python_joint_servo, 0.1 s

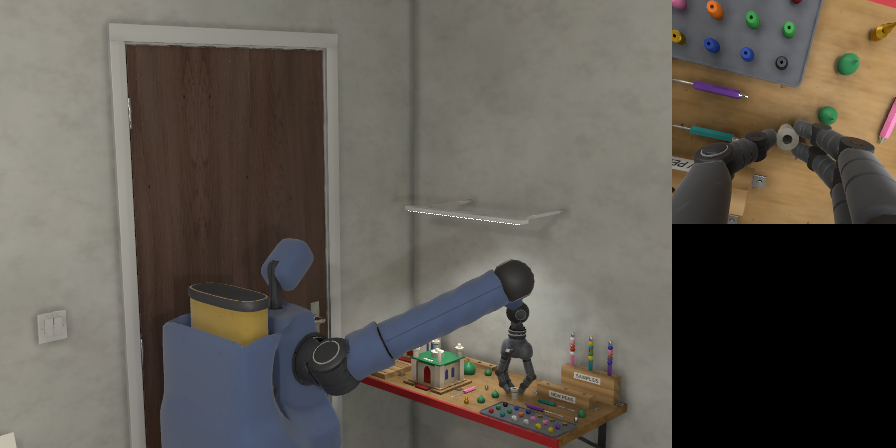R joints 127 41 -134 96 -70 25 42, 803 -380 40, -1 0 -100, -12 99 0, 18, tips 0 -20 177, 15 21 179, -15 21 178. Torso joints 462. Base. Camera -1581 -1869 1049, 71 69 -16, 70 -72 -1
arm.servo_j([2.220, 0.722, -2.339, 1.679, -1.222, 0.436, 0.727])
arm.gripper.move(0.018)
arm.move_thumb(0.000, -0.020, 0.177)
arm.move_index(0.015, 0.021, 0.179)
arm.move_middle(-0.015, 0.021, 0.178)
torso.move(0.462)
base.move(0.000, 0.000, 0.000)

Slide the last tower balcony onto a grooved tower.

arm.servo_j([2.212, 0.732, -2.307, 1.673, -1.254, 0.431, 0.715])
arm.gripper.move(0.001)
arm.move_thumb(0.000, -0.005, 0.170)
arm.move_index(0.015, 0.009, 0.174)
arm.move_middle(-0.015, 0.009, 0.174)
